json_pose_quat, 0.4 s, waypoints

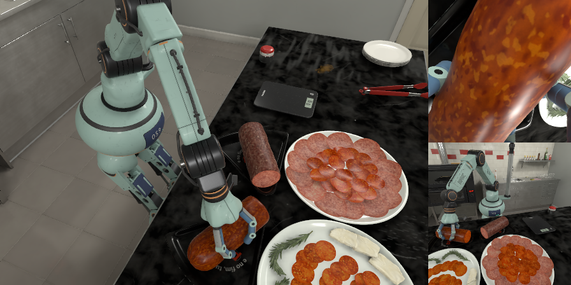R 499 -383 42, 33 -15 -93, 82 -45 36, 72, tips 0 -60 146, 24 27 144, -24 27 144. Camera 592 -713 733, -26 64 -72, 93 37 -1
{"arm": {"position": [0.499, -0.383, 0.042], "rotation": [0.149, 0.846, 0.501, 0.105], "gripper": 0.072, "thumb": [0.000, -0.060, 0.146], "index": [0.024, 0.027, 0.144], "middle": [-0.024, 0.027, 0.144]}}

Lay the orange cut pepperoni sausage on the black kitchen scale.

{"arm": {"position": [0.499, -0.381, 0.074], "rotation": [0.148, 0.847, 0.501, 0.104], "gripper": 0.057, "thumb": [0.000, -0.019, 0.138], "index": [0.000, 0.000, 0.130], "middle": [-0.001, 0.000, 0.130]}}
